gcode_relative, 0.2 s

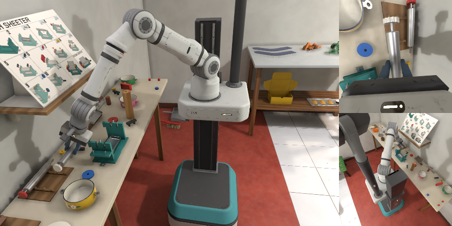R 497 -515 111, 1 -48 -88, 4 -88 48, 29. Base. Camera 1151 75 713, -84 -20 -51, -20 98 -6

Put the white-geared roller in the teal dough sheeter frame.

G91 G1 X-42.0 Y20.8 Z23.5 A5.6 B0.4 C0.0 S17.9
